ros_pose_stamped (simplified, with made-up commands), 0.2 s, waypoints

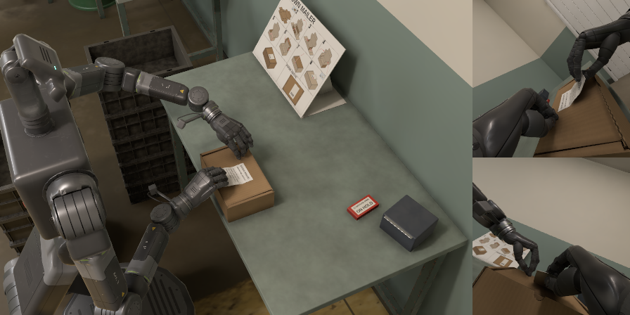R 423 1 108, 83 34 -44, 47 0 88, 0, tips 15 42 124, 21 52 125, 4 52 125, -12 48 121, -28 50 109. L 517 64 90, 25 -48 -84, -21 82 -53, 0, tips 13 -48 121, 21 -52 126, 4 -52 126, -12 -50 122, -27 -76 109. Base. Camera 71 -1004 1415, 25 60 -76, 91 -41 -3
right_pose: {position: {x: 0.4235, y: 0.0006, z: 0.1084}, orientation: {x: 0.533, y: 0.661, z: 0.465, w: 0.253}}
right_gripper: {position: 0.0000}
right_thumb: {thumb_x: 0.0152, thumb_y: 0.0417, thumb_z: 0.1237}
right_index: {index_x: 0.0206, index_y: 0.0522, index_z: 0.1251}
right_middle: {middle_x: 0.0039, middle_y: 0.0524, middle_z: 0.1246}
right_ring: {ring_x: -0.0123, ring_y: 0.0479, ring_z: 0.1214}
right_little: {little_x: -0.0280, little_y: 0.0502, little_z: 0.1094}
left_pose: {position: {x: 0.5174, y: 0.0638, z: 0.0897}, orientation: {x: -0.139, y: 0.950, z: -0.265, w: 0.091}}
left_gripper: {position: 0.0000}
left_thumb: {thumb_x: 0.0129, thumb_y: -0.0485, thumb_z: 0.1214}
left_index: {index_x: 0.0212, index_y: -0.0519, index_z: 0.1260}
left_middle: {middle_x: 0.0039, middle_y: -0.0520, middle_z: 0.1261}
left_ring: {ring_x: -0.0124, ring_y: -0.0504, ring_z: 0.1220}
left_little: {little_x: -0.0274, little_y: -0.0761, little_z: 0.1091}
base: {forward: 0.0000, left: 0.0000, turn_left: 0.000}

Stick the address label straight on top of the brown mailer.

right_pose: {position: {x: 0.4330, y: -0.0007, z: 0.1210}, orientation: {x: 0.534, y: 0.660, z: 0.465, w: 0.253}}
right_thumb: {thumb_x: 0.0162, thumb_y: 0.0558, thumb_z: 0.1177}
right_index: {index_x: 0.0200, index_y: 0.0432, index_z: 0.1214}
right_middle: {middle_x: 0.0042, middle_y: 0.0491, middle_z: 0.1230}
right_ring: {ring_x: -0.0118, ring_y: 0.0460, ring_z: 0.1204}
right_little: {little_x: -0.0279, little_y: 0.0510, little_z: 0.1094}
left_pose: {position: {x: 0.5173, y: 0.0633, z: 0.0867}, orientation: {x: -0.139, y: 0.950, z: -0.263, w: 0.091}}
left_thumb: {thumb_x: 0.0161, thumb_y: -0.0475, thumb_z: 0.1225}
left_index: {index_x: 0.0202, index_y: -0.0459, index_z: 0.1240}
left_middle: {middle_x: 0.0039, middle_y: -0.0480, middle_z: 0.1241}
left_ring: {ring_x: -0.0124, ring_y: -0.0504, ring_z: 0.1210}
left_little: {little_x: -0.0272, little_y: -0.0765, little_z: 0.1091}
